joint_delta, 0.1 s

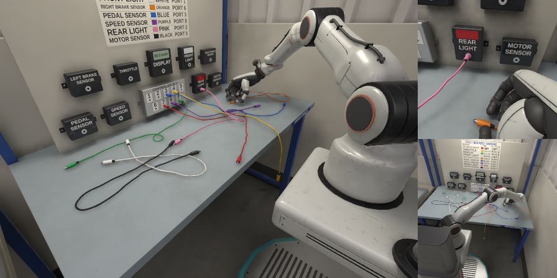R joints 47 62 57 -108 -67 143, 700 -399 9, 9 50 -86, 98 -19 -1, 11, tips 24 43 155, 25 90 156, 9 62 105, -14 57 94, -30 56 85. Torso joints 488. Base. Camera 85 503 422, 57 -64 -52, -76 -65 -2

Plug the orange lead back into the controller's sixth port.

R500508498503507491501t500500500i500500500m500500500r500500500l501500499 B500500500
